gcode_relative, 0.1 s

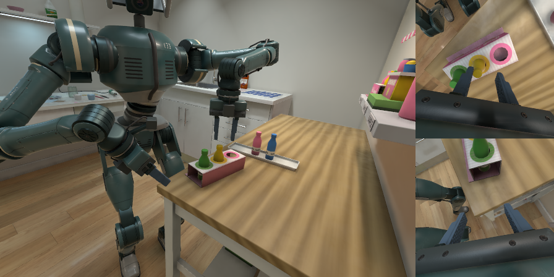R 376 -99 62, -1 62 -78, 100 3 1, 74. L 384 134 133, 1 -1 -100, 62 79 0, 44. Base. Camera 795 -276 351, -72 59 -37, 61 79 7

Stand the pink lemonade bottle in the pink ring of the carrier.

T2 G91 G1 X-1.7 Y20.8 Z1.6 A0.0 B-0.1 C2.5 S44.0
